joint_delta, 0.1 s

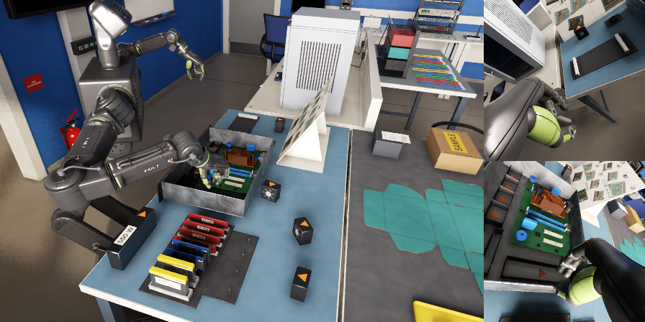R joints 119 110 -113 126 99 -64 -23, 323 -377 114, 2 1 -100, 79 62 2, 13, tips 15 32 124, 23 61 125, 6 61 125, -10 40 66, -21 39 60. L joints 118 104 -96 125 92 -74 8, 348 400 194, 0 0 -100, -96 26 0, 15, tips 15 -26 124, 15 -68 125, 6 -43 74, -10 -40 66, -21 -39 59. Torso joints 414. Base. Camera 225 -1188 745, 19 81 -56, 98 -21 3

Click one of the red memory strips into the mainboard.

R518516482391607419250501t500500500i500500500m500500500r500500500l500500500 L498501497501498503500499t500501500i500500500m500500499r500500500l501500499 T502 B500500500
